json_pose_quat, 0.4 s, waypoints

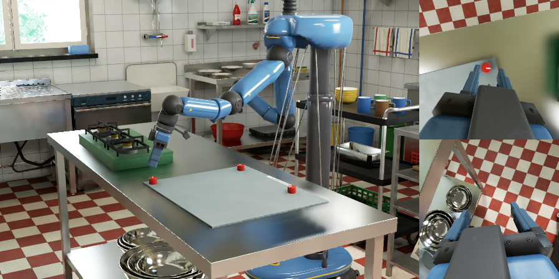R 396 -368 36, 51 -25 -82, -43 -90 0, 94. L 545 745 89, 34 7 -94, 20 -98 1, 41. Base. Camera 137 2776 650, 9 -97 -23, -100 -9 -1
{"right": {"position": [0.396, -0.368, 0.036], "rotation": [0.066, 0.931, -0.212, 0.289], "gripper": 0.094}, "left": {"position": [0.545, 0.745, 0.089], "rotation": [0.015, -0.980, -0.102, -0.173], "gripper": 0.041}, "base": [0.000, 0.000, 0.000]}

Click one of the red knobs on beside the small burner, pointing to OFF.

{"right": {"position": [0.396, -0.368, 0.035]}, "left": {"position": [0.546, 0.750, 0.031], "rotation": [0.016, -0.980, -0.101, -0.173]}}
